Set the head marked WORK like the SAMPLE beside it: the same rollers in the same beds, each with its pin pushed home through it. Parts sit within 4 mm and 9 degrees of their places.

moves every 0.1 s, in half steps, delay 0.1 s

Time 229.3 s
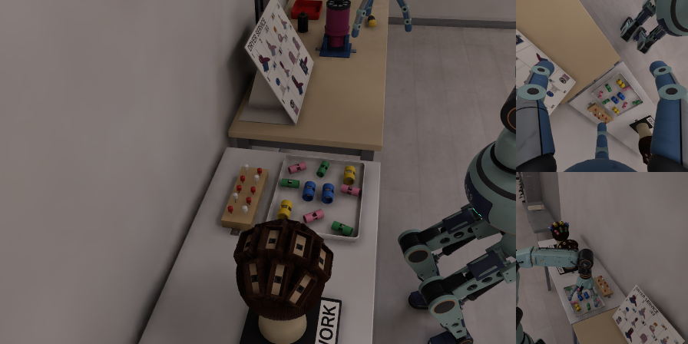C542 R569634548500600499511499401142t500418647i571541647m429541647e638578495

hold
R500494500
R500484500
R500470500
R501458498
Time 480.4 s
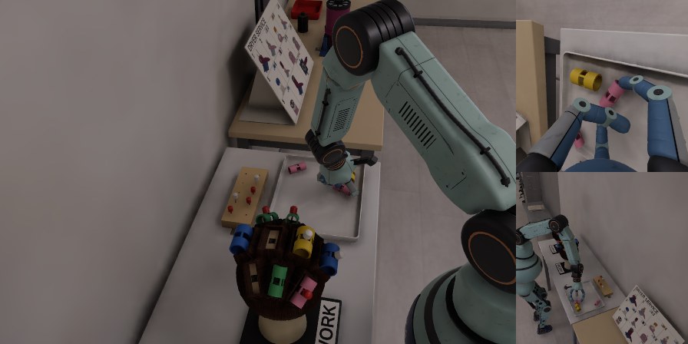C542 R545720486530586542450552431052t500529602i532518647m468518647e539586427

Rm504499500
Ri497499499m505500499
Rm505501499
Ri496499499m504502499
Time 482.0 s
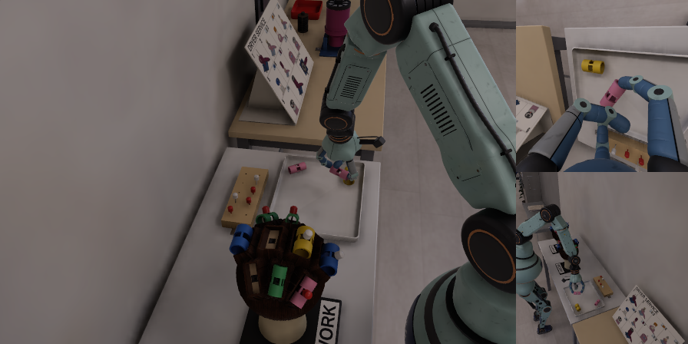C542 R541699481512594532434532432051t500529602i532518646m469520647e548566416

R489476479491508518500
R489478479491506515500
R488478478491506515500
R486478477489508517500
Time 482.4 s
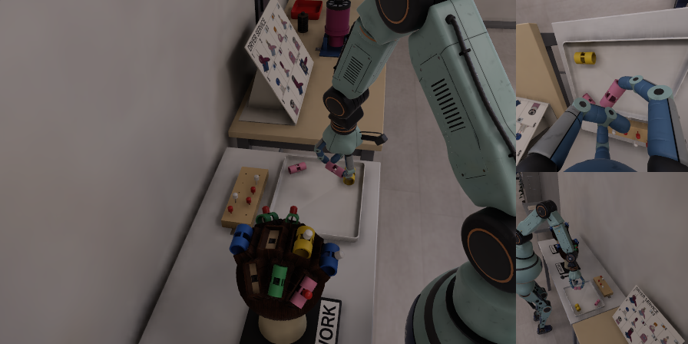C542 R539694477502597526427519435051t500529602i532518646m469520647e552561412

R487476475488510519500
R486474470486510522500
R484472464484510526500
R482472461481512526500
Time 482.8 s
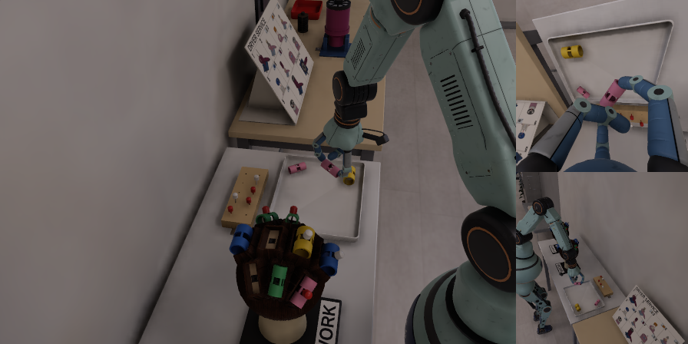C542 R536689471491598518421504439051t500529602i532518646m469520647e556556408

R481470458479514527500
R484472457478514529500
R485472456476514527500
R485474456475512525500
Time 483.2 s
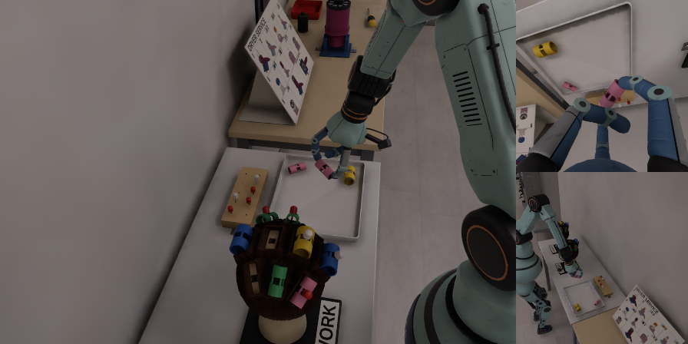C542 R531682461472596506417479449051t500529602i532518646m469520647e560553405

R487476452474512526500
R489478453474512526500
R490478452473512525500
R492480453472512523500
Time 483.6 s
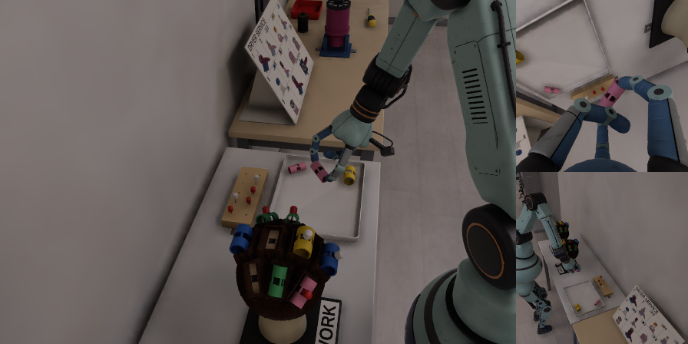C542 R528677451454588492419454463052t500529602i532518646m469520647e564551403

R493480451470510522500
R494480449470510522500
R493482446470508522500
R495484447469508521500
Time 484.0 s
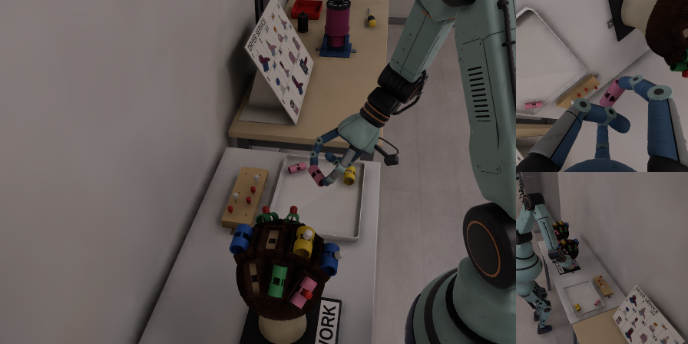C542 R525671438437574477427433485051t500529602i532518646m469520647e567551404

R496484446467508519500
R497484444467506519500
R499486441467504519500
R498486438468506518500
